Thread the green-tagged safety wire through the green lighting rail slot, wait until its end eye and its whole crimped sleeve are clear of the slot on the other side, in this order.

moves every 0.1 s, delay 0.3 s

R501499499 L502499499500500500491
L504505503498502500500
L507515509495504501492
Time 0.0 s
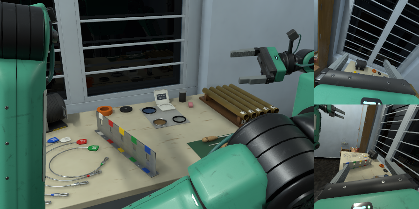C523 R559562468400508500496460591110e666632450 L432519397457507590588479543108e454604323

L510526515491507501500
L513533520489509502492
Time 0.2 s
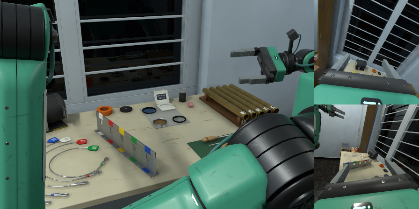C523 R559562468400508500496460591110e666632450 L433520397458508590588479543101e454605323

L515538522487510502500
L516541523486511502491
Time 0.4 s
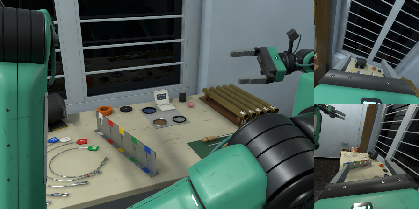C523 R559562468400508499496460591110e666632450 L434525401462513592590482540093e455607323

L516543522486512501500
L516543522486512501492
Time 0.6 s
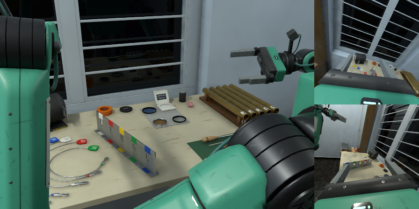C523 R559562468400508499496460591110e666632450 L437533405469521593593487534085e457609322

L516543522485511502500
L515543521485511502492
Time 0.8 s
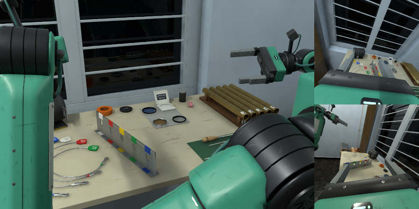C523 R559562468400508499496460591110e666632450 L441545411478532592596492525068e458610321

L515543520486512502500
L514543519486512501491
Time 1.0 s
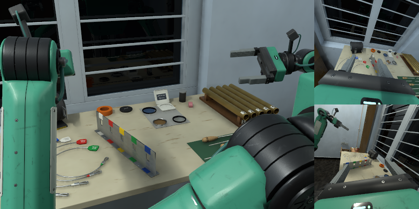C523 R559562468400508499496460591110e666632450 L443552415483539590598495520068e459611319

L514543519486511501500
L514544518486511502492e496493501
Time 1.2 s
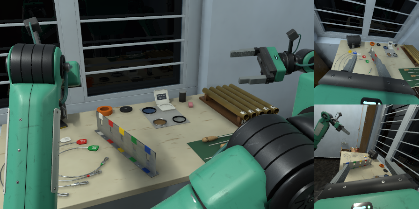C523 R559562468400508499496460591110e666632450 L447564421492550586600499510051e459610318

L514544517486511502500e495493503
L513544517486511502491e494491505
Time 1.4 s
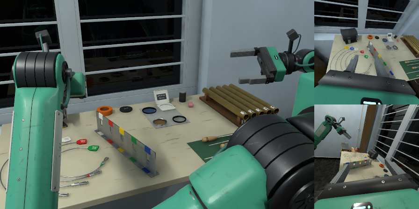C523 R559562468400508499496460591110e666632450 L449571424497557582600500504051e458609317

L512544516486512502500e493490508
L512544515486512502500e493492512
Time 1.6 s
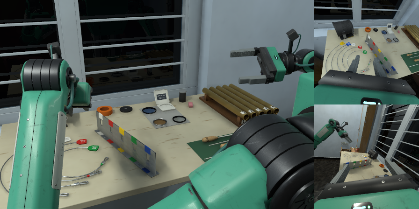C523 R559562468400508500496460591110e666632450 L452583429503567574600502494034e457608318

L511545513486511501500e495496516
R502499500 L511545512486511501500e497500519
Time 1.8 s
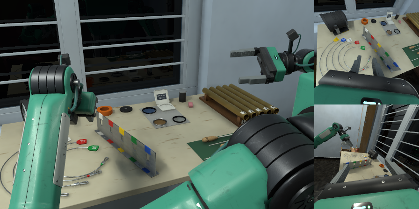C523 R559562468400508500496460591110e666632450 L454590431507573568599502487034e456605319

L510542511488509502500e500505518
L508538510492506502500
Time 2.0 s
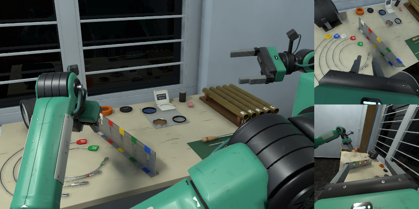C523 R559562468400508500496460591110e666632450 L456600434512579560598502479034e455604322

L506531507496503501500
L504524504
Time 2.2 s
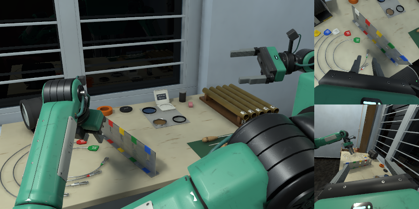C523 R559562468400508500496460591110e666632450 L458611437515586550596500471034e454605326

L503514502
L502505501500500500500
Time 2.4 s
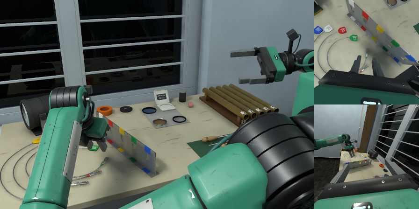C523 R559562468400508499496460592110e666632450 L459617439515587548595500469034e455607327

hold
hold
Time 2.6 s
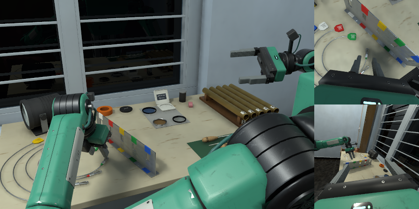C523 R559562468400508499496460591110e666632450 L459621439515587547595500469034e456608327

hold
hold
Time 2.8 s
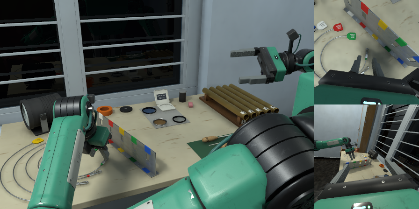C523 R559562468400508499496460591110e666632450 L460621440516587547595500469034e456608327

L501498499
L502497499
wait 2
L501499499500500500493
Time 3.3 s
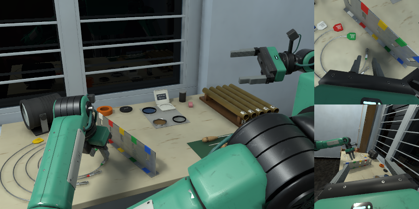C523 R559562468400508499496460591110e666632450 L460620439516587547595500469034e456608327

L501500499
L502502500500500500489
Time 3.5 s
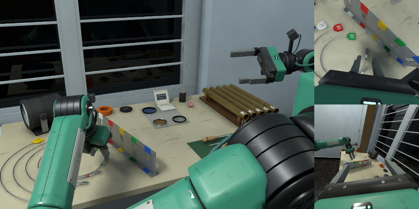C523 R559562468400508499496460591110e666632450 L460620439516587547595500469034e456608327

L502503501
L502504501501500500494
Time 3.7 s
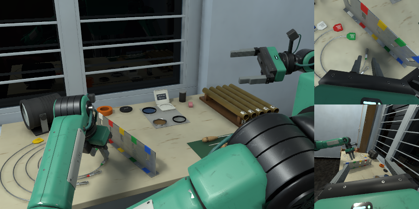C523 R559562468400508499496460591110e666632450 L460620439516587547595500469027e456608327

L502504501
L502504501
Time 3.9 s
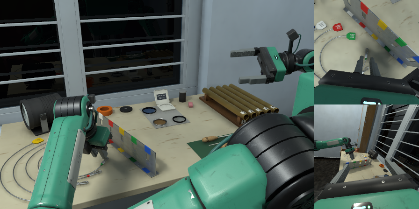C523 R559562468400508499496460591110e666632450 L460621440516587547595500469020e456609327

L502504500
L501504500
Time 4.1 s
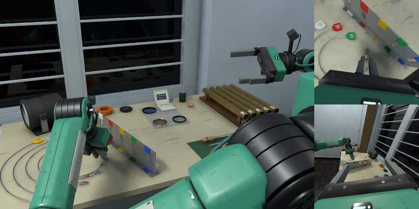C523 R559562468400508499496460591110e666632450 L460622440516586548595500469014e457609327

L501504500
L501504500
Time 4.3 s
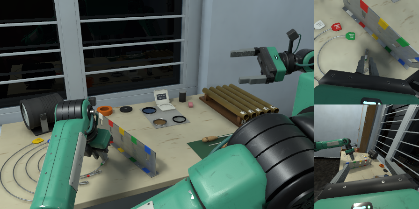C523 R559562468400508499496460591110e666632450 L460624440516586548595500469014e457610327

L502503500
L501503500
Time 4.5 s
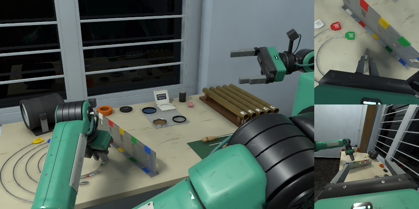C523 R559562468400508499496460591110e666632450 L460624440516586548595500469014e457610327

L501504499
L501504499
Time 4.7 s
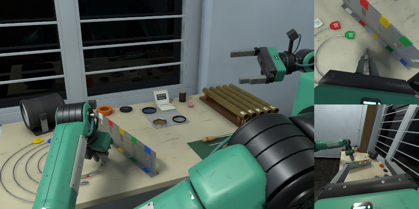C523 R559562468400508499496460591110e666632450 L460626440516586548595500469014e457610327

L501503499
L501503500
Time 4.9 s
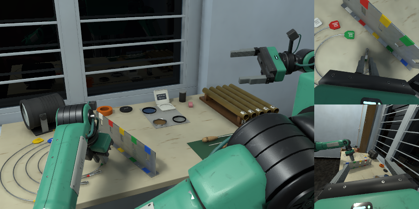C523 R559562468400508499496460591110e666632450 L460627440516586548595500469014e458611326

L502503500
L502503499
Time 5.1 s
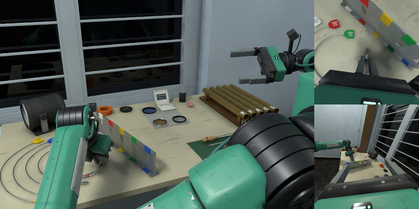C523 R559562468400508499496460591110e666632450 L460628440516586548595500469014e458611326

L501503499
L501503499
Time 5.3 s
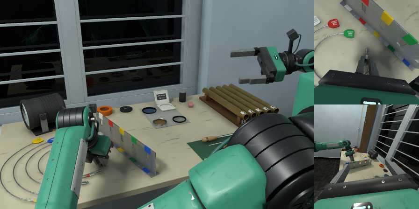C523 R559562468400508499496460591110e666632450 L460629441516586548595500469014e458611326

L501499499
hold
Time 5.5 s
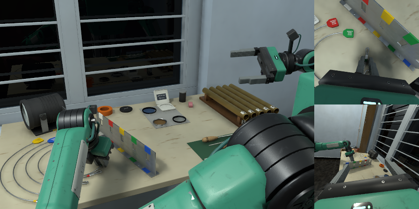C523 R559562468400508499496460591110e666632450 L461629441516586548595500469014e458611326

hold
hold
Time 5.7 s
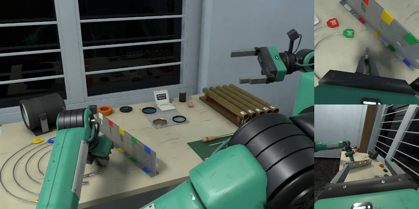C523 R559562468400508499496460591110e666632450 L461629440516586548595500469014e458611326

hold
hold
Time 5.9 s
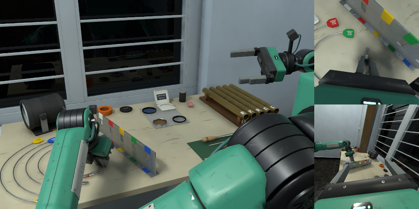C523 R559562468400508499496460591110e666632450 L461629440516586548595500469014e458611326

L500499499500501501486
hold
L501500499500500500500
L502500500
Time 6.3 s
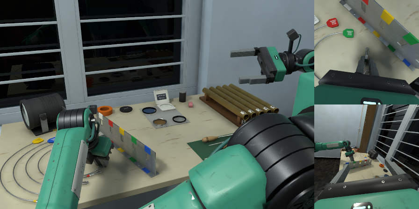C523 R559562468400508499496460591110e666632450 L461629440516586548595500468009e458611326

hold
hold
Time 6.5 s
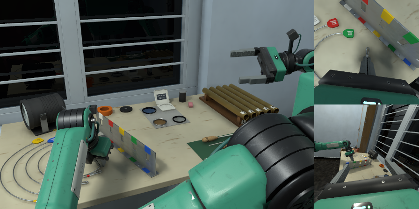C523 R559562468400508499496460591110e666632450 L460629440516586548595500469001e458611325

hold
hold
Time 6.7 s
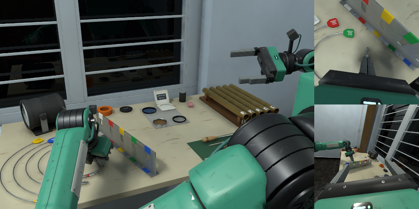C523 R559562468400508499496460591110e666632450 L460629440516586548595500469001e458611325

L506493498
L512487496
L520485493500499500500
L527490489
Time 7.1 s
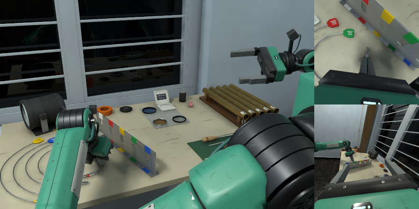C523 R559562468400508499496460591110e666632450 L462627440516586548595500469001e458611325

L529498488
L526505490
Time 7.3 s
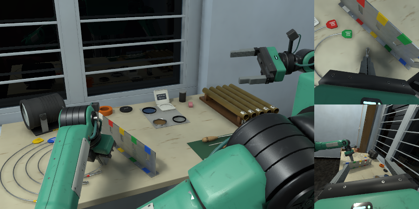C523 R559562468400508499496460591110e666632450 L466625438515586548595500469001e457610325

L518509493500499500500
L511511495
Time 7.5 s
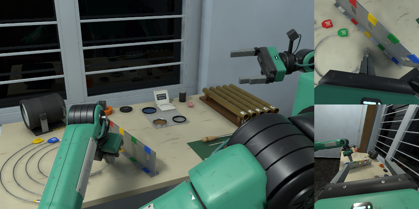C523 R559562468400508499496460591110e666632450 L472625436515586548595500469001e458610323

L506507498
hold
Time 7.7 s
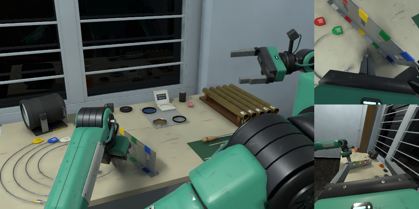C523 R559562468400508499496460591110e666632450 L474627435515586548595500470001e459611321

hold
hold
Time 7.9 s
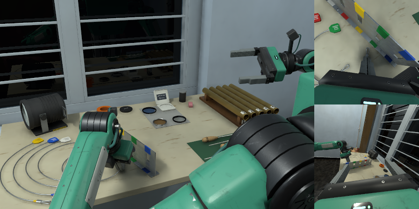C523 R559562468400508499496460591110e666632450 L476629434515586548596500470001e459612320

hold
hold
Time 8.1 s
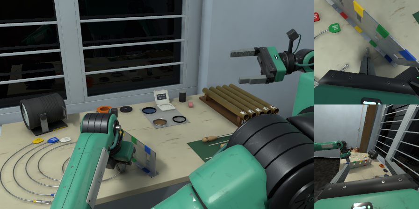C523 R559562468400508499496460591110e666632450 L476629434515586548595500470001e459612320

hold
hold
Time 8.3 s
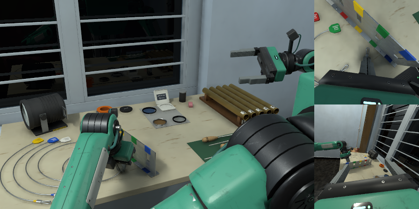C523 R559562468400508499496460591110e666632450 L476629434515586548595500470001e459612320

L501500500500500500515
hold
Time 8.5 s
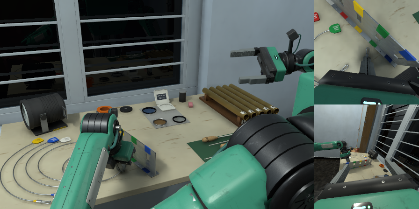C523 R559562468400508499496460591110e666632450 L476629434515586548595500470001e459612320

hold
hold
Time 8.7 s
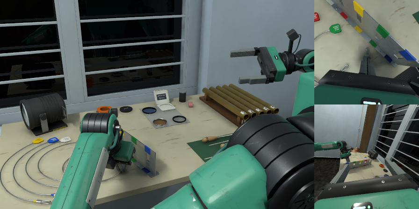C523 R559562468400508499496460591110e666632450 L476629434515586548595500470009e459612320

L501499499500501501503
L500496498500505501500
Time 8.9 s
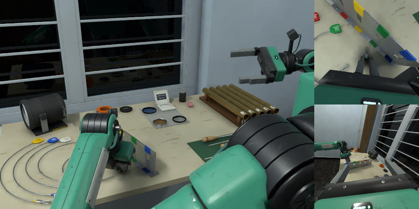C523 R559562468400508499496460591110e666632450 L476629434515586548595500470016e459612320

L499492495500510500505
L497490492500514500500e496493499
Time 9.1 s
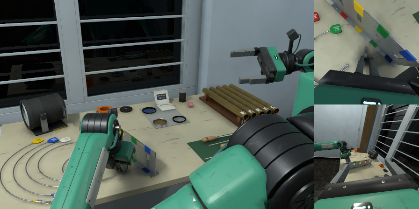C523 R559562468400508499496460591110e666632450 L476629434515586548595500470019e459612320

L496492491500517500506
L495495490500518500500
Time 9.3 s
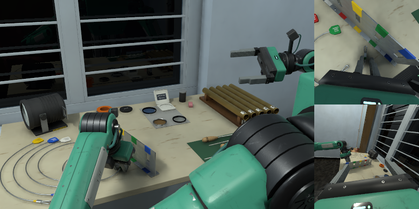C523 R559562468400508499496460592110e666632450 L475628434518586547593500464024e458611320

L495497490500518500500
L495498489500518500500
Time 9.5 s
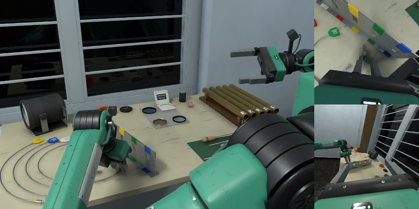C523 R559562468400508499496460591110e666632450 L474626432524586545588500453030e458609319

L495498489500518500500
L495498489500518500500
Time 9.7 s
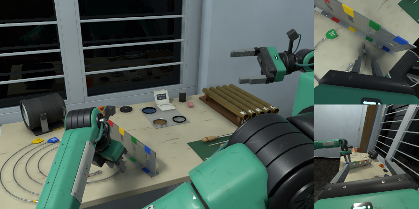C523 R559562468400508499496460591110e666632450 L473626430529586541581500441030e457607318

L495499489500518500503
L495499489499518500500
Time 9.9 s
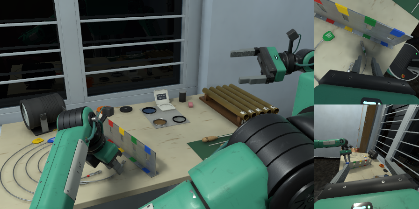C523 R559562468400508499496460591110e666632450 L472626428534586537573500431030e456605318

L494499489499517500500
L496499493500511500500
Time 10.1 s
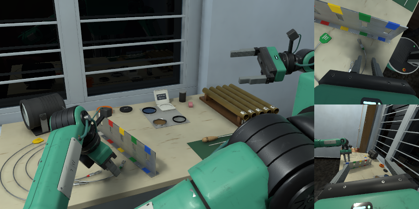C523 R559562468400508499496460591110e666632450 L470626425539586532563501422033e455604318

hold
L501499499500501500500
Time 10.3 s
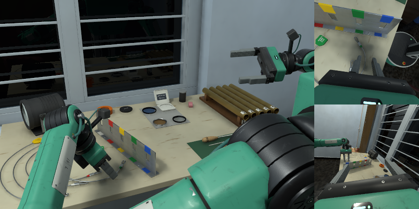C523 R559562468400508499496460591110e666632450 L469626423543586526553500415033e454603319

hold
hold
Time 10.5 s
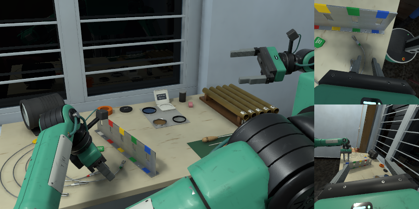C523 R559562468400508499496460591110e666632450 L468626423544586525549500413033e454602319

L501499499500500500486
L502499500500498501500
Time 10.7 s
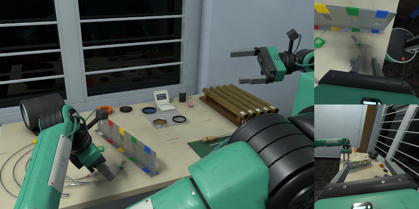C523 R559562468400508499496460591110e666632450 L468626423544586525549500413033e454602319

L502501501500496501489e502505502
L501502502500495501500
